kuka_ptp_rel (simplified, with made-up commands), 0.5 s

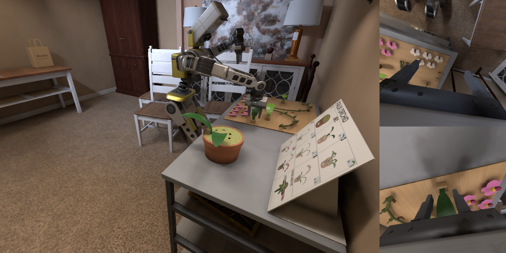R joints 97 47 -114 83 -68 62 123, 511 -231 820, 3 29 -96, -100 8 0, 48. L joints 126 75 -89 130 -66 106 -121, 302 279 1046, 14 0 -99, 0 100 0, 110. Torso joints 332. Base. Camera 557 -1261 1244, -36 81 -46, 91 41 0

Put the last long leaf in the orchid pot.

R: PTP_REL {A1 -0.13, A2 -0.06, A3 -0.02, A4 -0.06, A5 -0.03, A6 -0.10, A7 -0.01}
R: GRIP(20.3)
